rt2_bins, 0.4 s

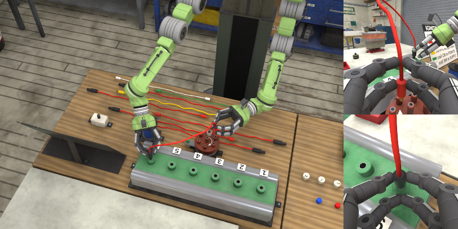R 799 -220 951, 62 37 -69, 50 -87 -2, 12, tips 18 -15 145, 18 13 145, -18 5 145, -18 -4 145. L 644 12 996, 76 -65 0, -65 -76 0, 2, tips 18 9 145, 18 -9 145, -18 -11 146, -18 14 146. Base. Camera 1549 134 2252, -58 -20 -79, -29 96 -2

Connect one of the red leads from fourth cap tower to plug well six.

0 128 128 125 128 128 128 255 129 141 114 128 113 105 128 115 104 128 141 103 128 128 128 128 128 128 255 128 127 128 128 128 128 128 128 128 128 127 128 128 128 128
